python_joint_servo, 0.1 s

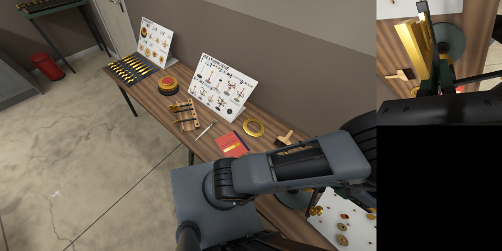R joints 105 24 107 0 48 -139, -57 -423 224, 0 -1 -100, -55 83 0, 9. Torso joints 532. Base. Camera 7 151 786, 52 -12 -84, -22 -98 0
arm.servo_j([1.841, 0.421, 1.871, 0.002, 0.845, -2.430])
arm.gripper.move(0.009)
torso.move(0.532)
base.move(0.000, 0.000, 0.000)

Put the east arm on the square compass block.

arm.servo_j([1.840, 0.426, 1.872, 0.005, 0.839, -2.428])
arm.gripper.move(0.000)
